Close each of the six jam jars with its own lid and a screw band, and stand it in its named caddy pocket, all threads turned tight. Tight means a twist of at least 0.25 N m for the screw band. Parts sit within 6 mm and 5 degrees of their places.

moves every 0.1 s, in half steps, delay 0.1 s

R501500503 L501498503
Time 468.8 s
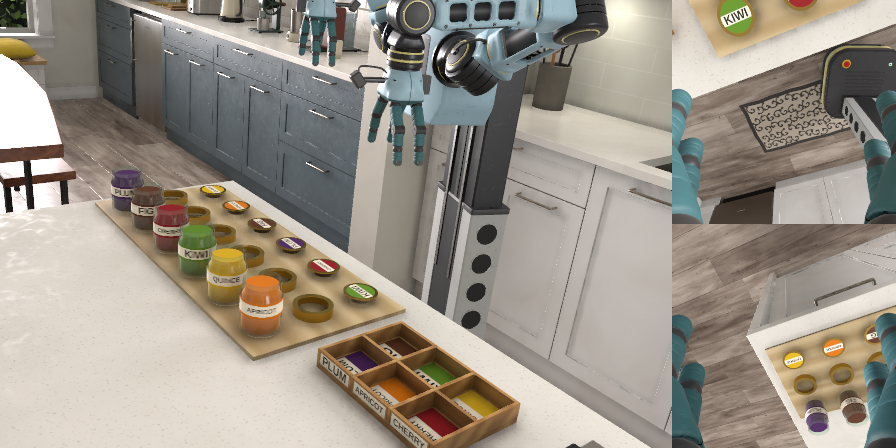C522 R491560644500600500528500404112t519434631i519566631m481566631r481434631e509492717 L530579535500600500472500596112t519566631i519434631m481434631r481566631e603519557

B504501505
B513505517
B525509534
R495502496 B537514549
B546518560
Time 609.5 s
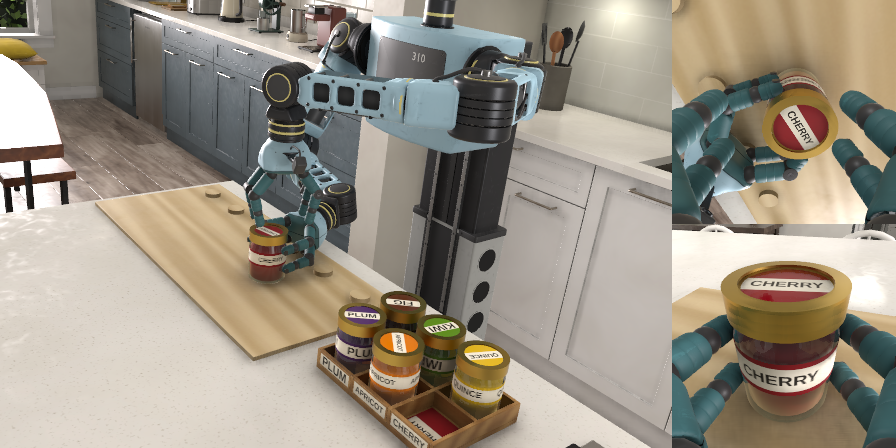C522 R481631528446516417416500555058t519464631i519539631m481538631r481465631e483614644 L483610523501600499407500463070t519543631i519457631m481457631r481543631e555551498

L497542507
L502530501
hold
L501506503
L501500503500500500500
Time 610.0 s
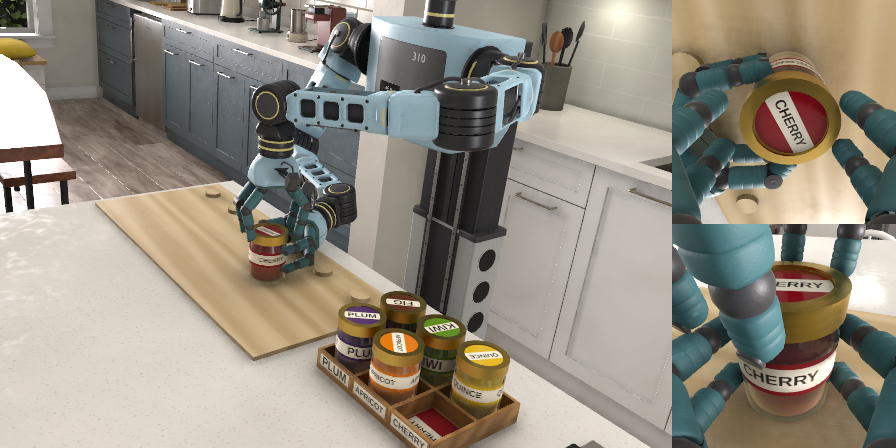C522 R481631528446516417416500555058t519464631i519539631m481538631r481465631e483614644 L480617526500600500410500457070t519543631i519457631m481457631r481543631e551555499

hold
hold
L497502501t500495500i500506500m500506500r500495500
L494504500i500510500
Lt500495500i500505500r500495500
L496500499500502500500t500495500i500505500m500505500r500495500
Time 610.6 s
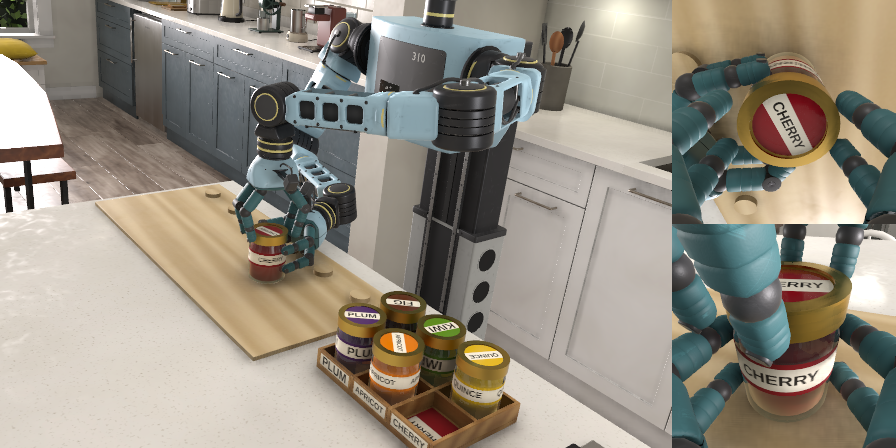C522 R481631528446516417416500555058t519464631i519539631m481538631r481465631e483614644 L480618526500600500410500457062t519539631i519461631m481460631r481540631e551555500

L500498500500516500500t500495500i500503500m500505500r500495500
L501498503500536500500t500498500m500503500r500497500
L501500503500572500500t500494499i500512498m500510499r500490499
L501500503500604500500t500489498i500519496m500518497r500483497
L501500503500628500500t500487498i500521496m500521496r500480496
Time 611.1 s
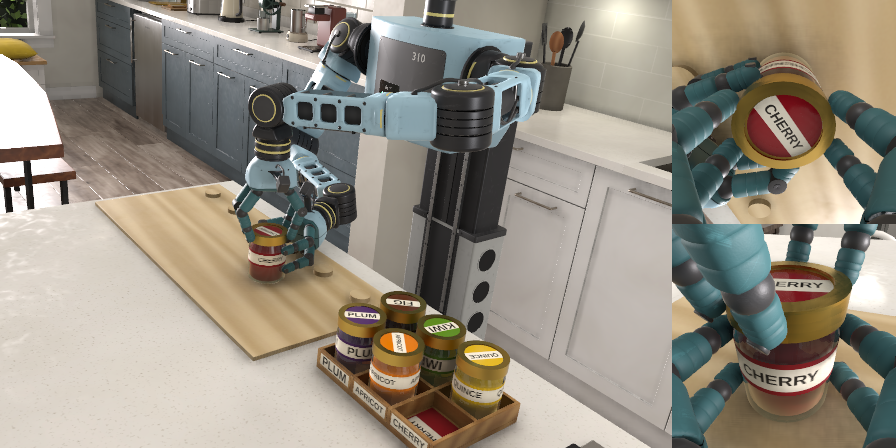C522 R481631528446516417416500555058t519464631i519539631m481538631r481465631e483614644 L479618526500600500403500474054t519535631i519465631m481464631r481535631e550555500

L501498503500636500500t500488498m500519496r500481496
L501498503500640500500t500489499i500518497m500518497r500483497e497494501
L501498503500640500500t500491498i500517497m500516497r500485497
L501500503499640502500t500491499i500515498m500514498r500486498
L501498503499640502500t499492499r500487498
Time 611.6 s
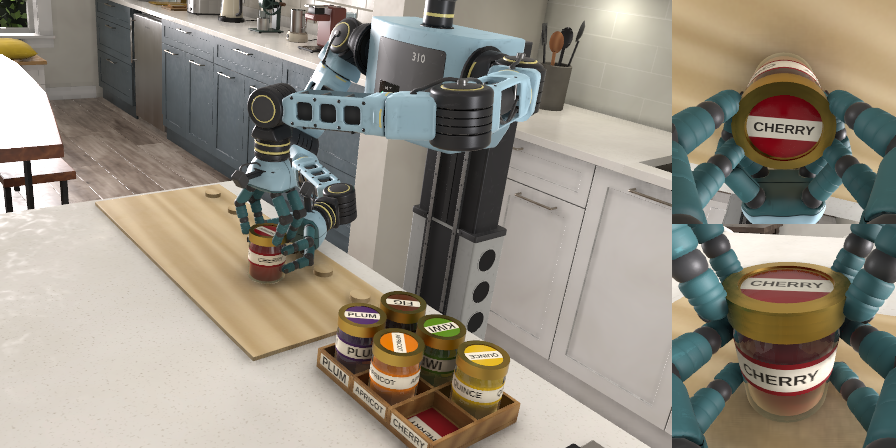C522 R481631528446516417416500555058t519464631i519539631m481538631r481465631e483614644 L479619526501600500424501565052t519534631i519466631m481466631r481534631e550555500

L501498503500640500500i500514498m500513498
L501500503500640500500
L501500503500640500500
L501500503502640501500t500491499i500515498m500514498r500486498
L501498503500640500500
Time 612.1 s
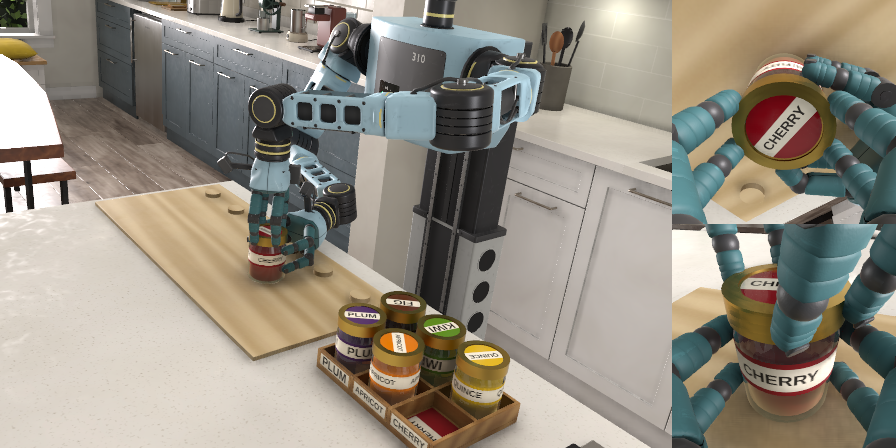C522 R481631528446516417416500555058t519464631i519539631m481538631r481465631e483614644 L479619526500600499526501597053t518534631i519466631m481465631r481534631e550555500

L501498503500638500500
L501498503500624500500e497494501
L501498503501604498500
L502498501501566498500
L501498503500536500500
